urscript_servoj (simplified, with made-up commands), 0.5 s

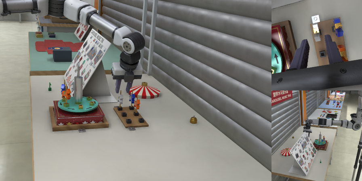R joints -24 98 111 79 93 92 36, 821 -34 106, -1 42 -91, 100 2 0, 32. Torso joints 677. Base. Camera 496 -1214 509, 29 90 -31, 96 -28 7
servoj([-0.4233, 1.7073, 1.9299, 1.3715, 1.6170, 1.6044, 0.6292])
rq_move(181)
set_torso([0.677])
set_base([0.000, 0.000, 0.0000])

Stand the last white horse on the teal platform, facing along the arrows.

servoj([-0.4309, 1.6911, 1.9461, 1.3724, 1.6356, 1.5810, 0.6253])
set_base([0.000, 0.000, -0.0001])
